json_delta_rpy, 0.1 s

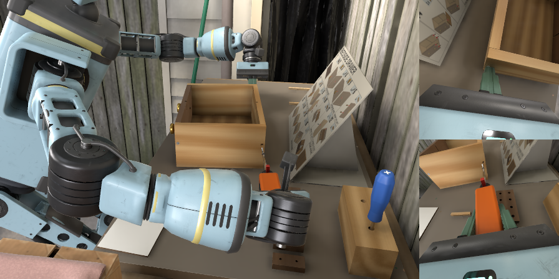R 498 -475 97, 25 85 -47, 97 -25 5, 42. L 645 85 104, -15 -58 -80, -97 26 -1, 0. Base. Camera 242 -1042 551, 19 87 -46, 98 -22 0

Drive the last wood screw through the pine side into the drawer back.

{"right": {"position": {"x": 0.5, "y": 2.1, "z": 0.0}, "grip": 0.29}}
